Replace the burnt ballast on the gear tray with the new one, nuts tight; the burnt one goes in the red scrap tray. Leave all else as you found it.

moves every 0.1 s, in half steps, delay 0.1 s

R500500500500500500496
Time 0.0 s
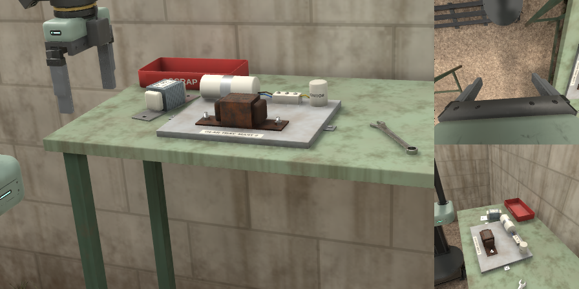C522 R445582511500600500539500592110e365501546

R504500510500504500500
R511500525500512500489
R524500549500526500500
R537500576500540500488
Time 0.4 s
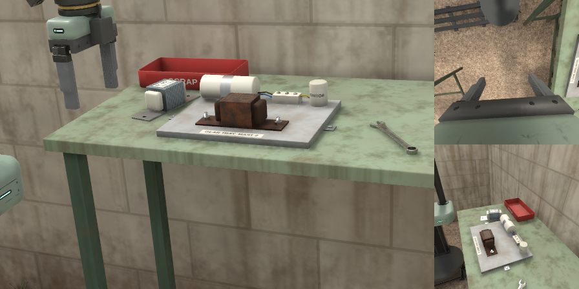C522 R447582515500600500546500589095e365501547

R544500592500548500500
R545500600500552500488
R545500600500554500500
R547500602500554500488
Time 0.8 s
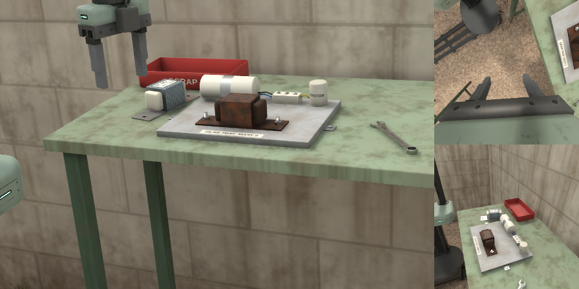C522 R456582536500600500575501566071e369502549

R547500602502554498500
R547500600502554498488
R547500602500554500500
R547502602500554500488
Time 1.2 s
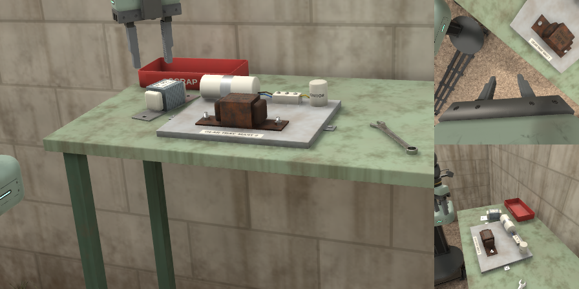C522 R467582559500600500596500530047e378504552

R547502600500554500500
R547504600502554498489
R545522600502552498500
R544546596500550500496
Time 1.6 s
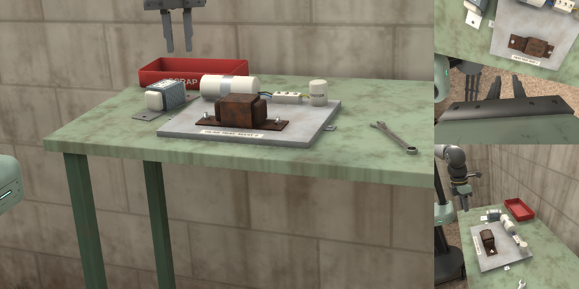C522 R478583581500600500599500489024e390509559

R536574578500542500500
R526598551500528498500
R513606525500514498500
R504608508502506500500
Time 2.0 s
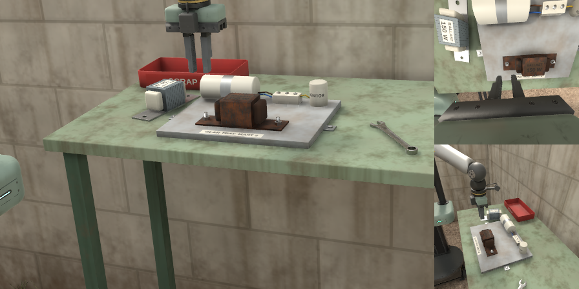C522 R485601596500600499593500462020e402517568

R500586502
R500558498
R500530500
R500510500
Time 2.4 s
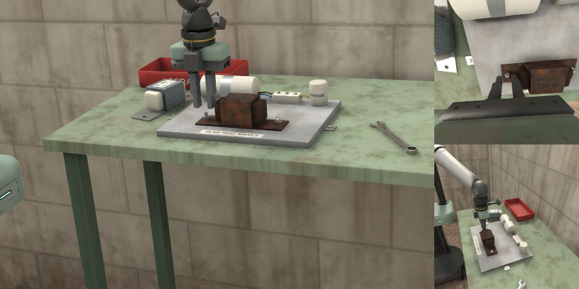C522 R485618597499600500592501461020e407521570

hold
hold
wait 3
R500510500
R502520498
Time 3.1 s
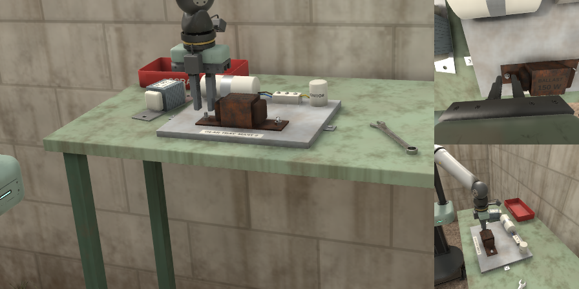C522 R485619597500600500592500461020e408522570

R502522498
R500520500
R500514500
R500506500500500500480
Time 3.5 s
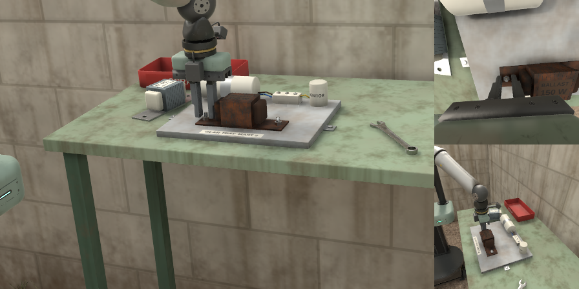C522 R485623597500600500592500461020e409523571

hold
hold
hold
R500500500500492500500
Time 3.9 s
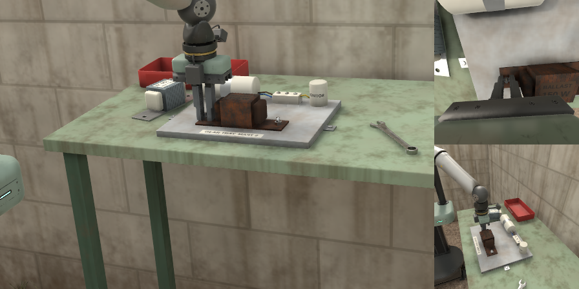C522 R485624597500600500592500461012e410523571

R500500500500452500500
R500500500500408500500
R500500500500388500500
R500500500500384500500
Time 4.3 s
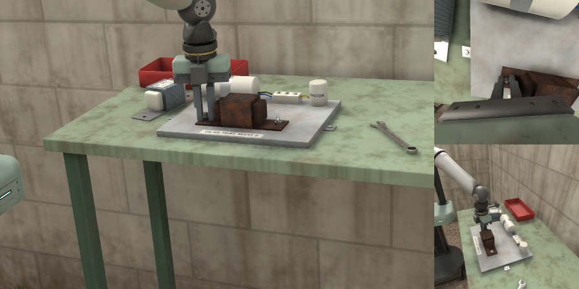C522 R485624597500600500600500497012e410523568

R500500500500386500500
R498500500500386500500
R498500500500384500500e512506462
R498500500500384500500
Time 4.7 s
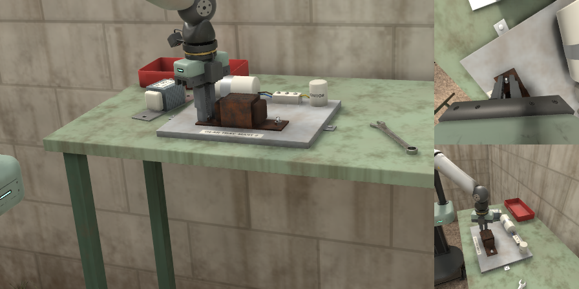C522 R486624597500600500565500576012e413524562

R498500500500384502500
R498500500500386502500
R498500500500386500500
R498500500500384500500
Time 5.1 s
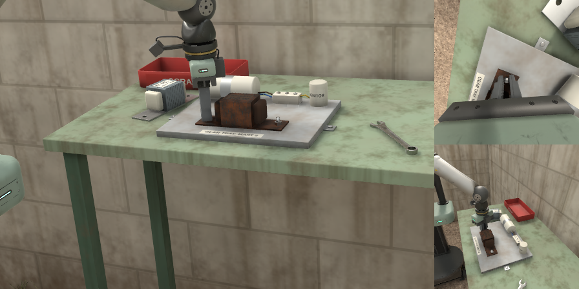C522 R486624597500600500481500598012e415526555

R498500498500384502500
R498500498500386502500
R498500498500386500500e516520463
R498500498500384500500
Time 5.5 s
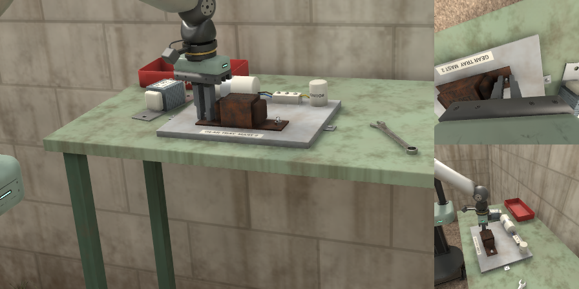C522 R485624597500600500412500547012e418529548

R498500498500384500500
R500500498500386500500
R500500498500386500500
R500500498500384500500
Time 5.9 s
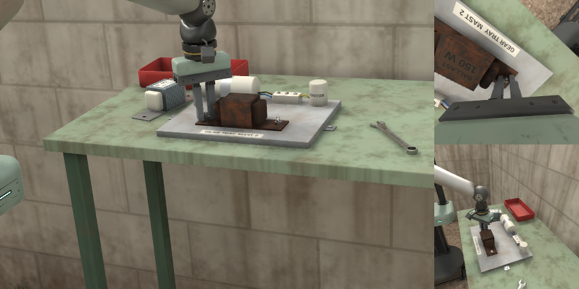C522 R485624597500600500408500461012e421534541

R500500498500384500500e517530469
R500500498500386500500
R500500498500386500500
R500500498500392500500
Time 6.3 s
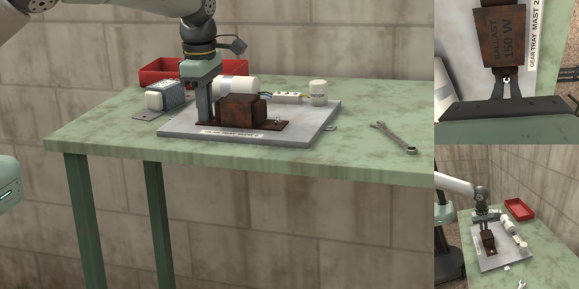C522 R485624597500600500473500404012e425540534

R502500498500434500500
R502500500500478500500
hold
hold
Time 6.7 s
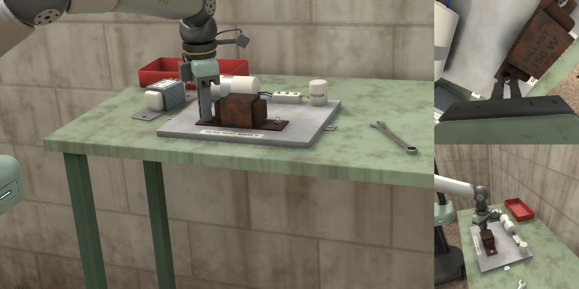C522 R485624597500600500524500403012e427543531

R502500500500502498510
R502500500500502498508
R498500500500508500500
R498500502500548502500e496492506
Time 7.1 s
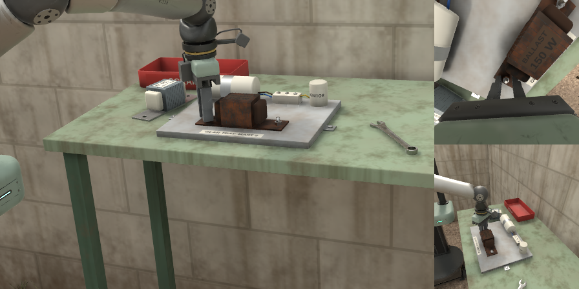C522 R486624597500600500524500403020e426543531

R500500502500592500500
R500500500500610500500
R500500500500612500500
R500500500500614500500e487476523
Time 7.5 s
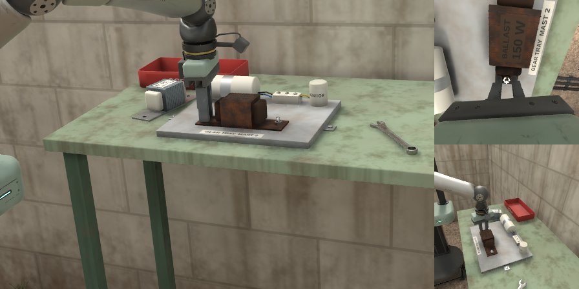C522 R485624597500600500467500406020e424539535

R500498500500612500500
R500500500500612500500
R500500500500612500500
R500500500500614500500
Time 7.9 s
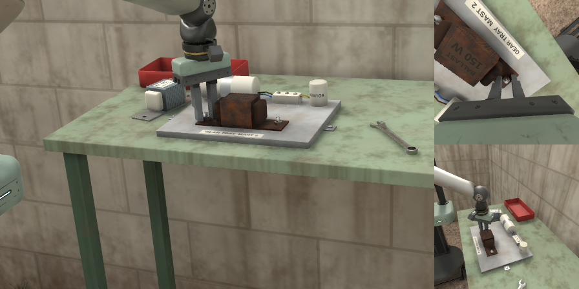C522 R485624597500600500406500465020e421534541

R500500500500614500500
R500500500500612500500
R500500500500612500500e489488526
R500500500500612502500
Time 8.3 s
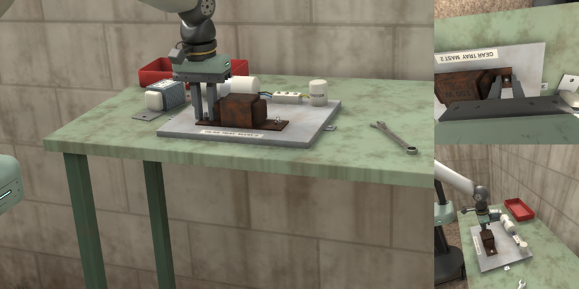C522 R485624597500600500413500550020e418529548

R500498500500612500500
R500498500500612500500
R500500500500612500500
R500502500500612500500
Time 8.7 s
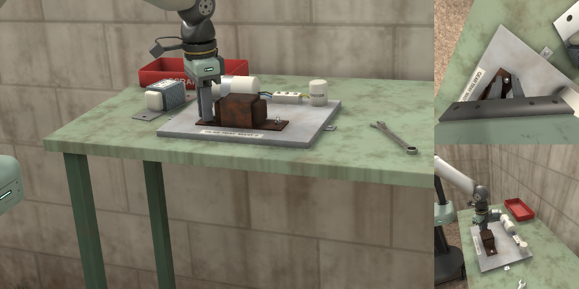C522 R485623597500600500471500596020e415526555

R498500500500612500500
R500498500500614500500
R500500500500614500500
R500502500500612500500e493496522
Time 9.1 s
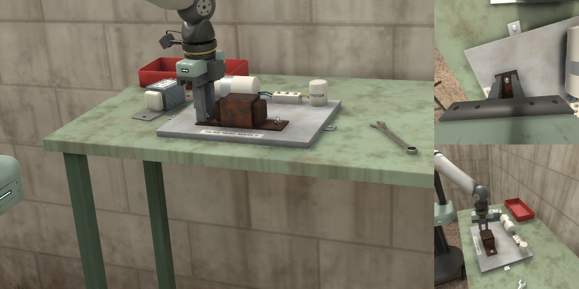C522 R485623597500600500564500577020e412524562

R500500500500612500500
R500500500500612500500
R500500502500604500480
R500500500500564500500
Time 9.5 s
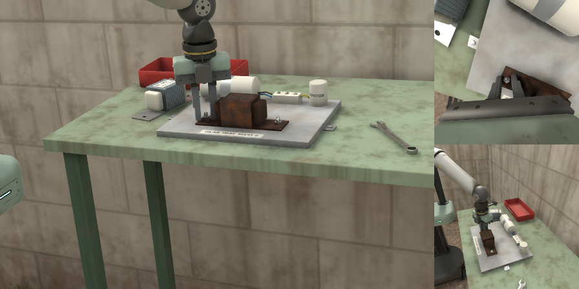C522 R485624597500600500600500500020e410523568

hold
R500498500500502500500
R500498500500492500500
R500498500500450500500
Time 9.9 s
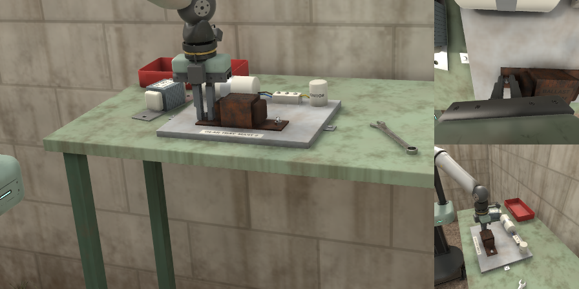C522 R485624597500600500596500472012e410523570

R500498500500406500500
R500498500500388500500
R500498500500386500500
R500498500500386500500
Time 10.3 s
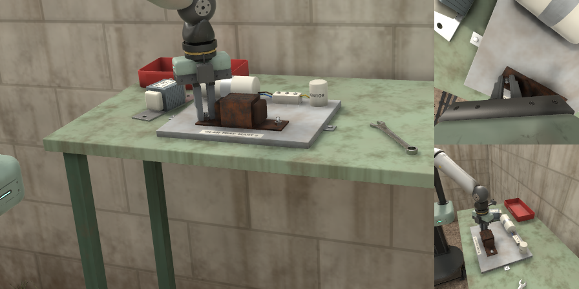C522 R485624597500600500595500531012e411523566

R500498500500386500500e512506464
R500498500500384500500
R500498500500384500500
R500498500500386500500
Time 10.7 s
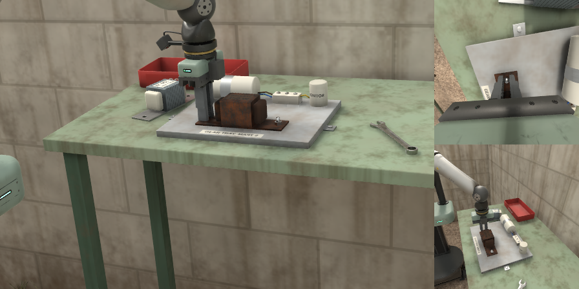C522 R485624597500600500536500593012e414525559

R500498500500386500500
R500498500500384500500
R500498500500384500500
R500498500500386500500e516518463
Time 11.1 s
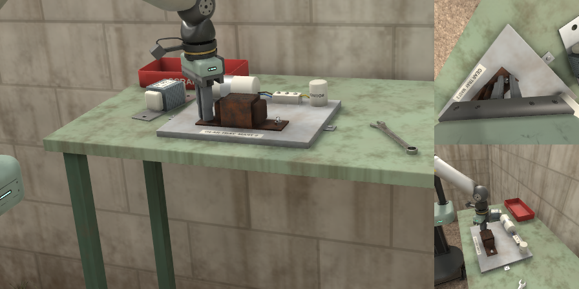C522 R485624597500600500450500586012e416527552

R500498500500386500500
R500498500500386500500
R500498500500386500500
R500498500500384500500
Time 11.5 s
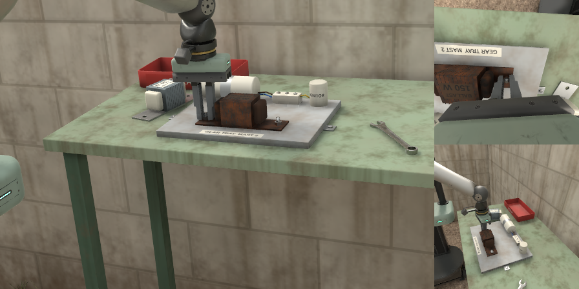C522 R485623597500600500401500516012e419531545

R500498500500384500500
R500498500500386500500
R500498500500386500500e518530467
R500498500500386500500
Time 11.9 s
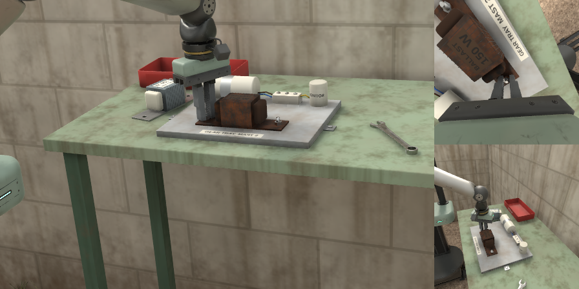C522 R485623597500600500426500433012e422535538

R500498500500386500500
R500498500500386500500
R500498500500392500500
R500498500500434500500
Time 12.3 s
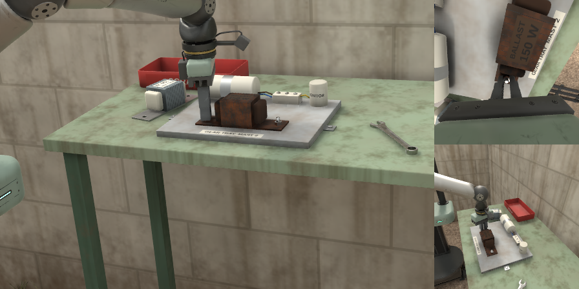C522 R485623597500600500505500400012e426542532

R500498500500478500500
hold
hold
R500498498500500500510
